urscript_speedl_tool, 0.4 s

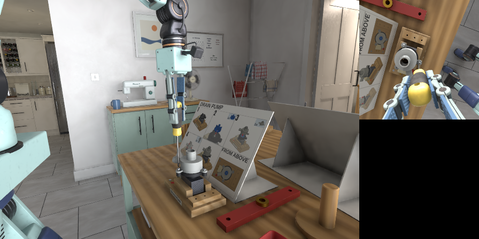R -12 102 570, 0 100 0, -49 0 -87, 30. Base. Camera 374, -1 20 98, 100 4 0

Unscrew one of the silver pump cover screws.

speedl(in_tool([-0.005, 0.008, 0.000, 0.00, 0.00, 2.23]), a=5)
rq_move(215)
set_base([0.000, 0.000, 0.000])
